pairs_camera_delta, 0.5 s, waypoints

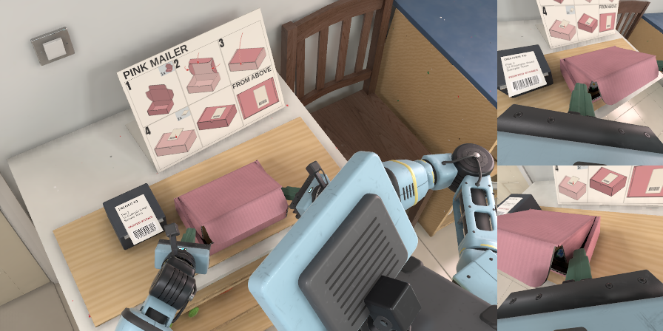R 79 66 1456, -72 -7 69, 52 -72 47, 0. L -132 156 1333, 8 -38 92, 99 11 -4, 0. Base. Camera 1355, 3 -53 -85

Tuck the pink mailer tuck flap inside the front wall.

R: position x=-1 y=+5 z=+6 rotation rx=-0.7 ry=+0.7 rz=-0.7 grip=+1 | L: position x=+81 y=-34 z=-28 rotation rx=+1.6 ry=+9.8 rz=+14.0
